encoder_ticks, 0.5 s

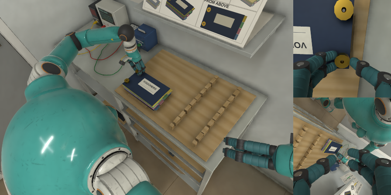R joints 2 88 58 100 -27 110 85, 287 -369 364, -14 79 -60, -65 38 66, 19, tips 0 -19 145, 12 18 146, -12 18 147. L joints 70 65 -38 119 -101 102 154, 444 226 74, 1 -1 -100, -2 100 -1, 21, tips 0 21 145, 12 -17 147, -12 -16 146. Torso joints 400. Base. Camera 94 -389 786, 30 51 -81, 72 -67 -16
2072,3045,2707,3183,1736,3302,3011,19,0,-19,145,12,18,146,-12,18,147,2839,2792,1616,3400,901,3206,3801,21,0,21,145,12,-17,147,-12,-16,146,400,0,0,2048

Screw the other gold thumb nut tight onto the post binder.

2072,3044,2707,3184,1736,3302,3011,20,0,-20,146,12,17,146,-12,18,147,2864,2813,1577,3401,917,3176,3101,0,0,-5,133,12,4,138,-12,4,138,400,0,0,2048
